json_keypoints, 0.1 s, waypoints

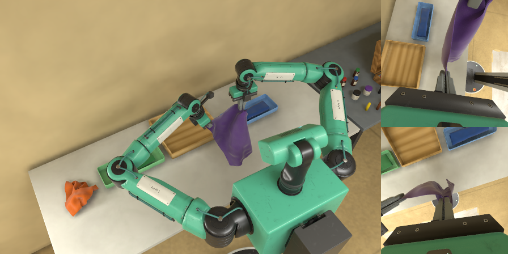R 521 -127 435, 0 -1 -100, -11 -99 1, 3. L 547 20 370, 1 -47 -88, -100 -1 -1, 2. Base. Camera -326 536 1566, 58 -28 -77, -46 -89 -2
{"right": {"points": [521.2, -125.7, 555.0, 522.1, -115.6, 434.9, 519.6, -138.4, 435.2]}, "left": {"points": [546.3, 76.3, 475.8, 536.3, 20.1, 369.6, 558.2, 20.3, 369.7]}, "base": [0.0, 0.0, 0.000]}

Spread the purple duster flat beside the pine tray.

{"right": {"points": [521.6, -125.7, 552.6, 521.7, -114.4, 432.5, 520.9, -139.6, 432.8]}, "left": {"points": [535.6, 74.7, 496.3, 526.4, 32.0, 384.1, 546.4, 32.2, 384.2]}, "base": [-0.2, 0.4, 0.000]}
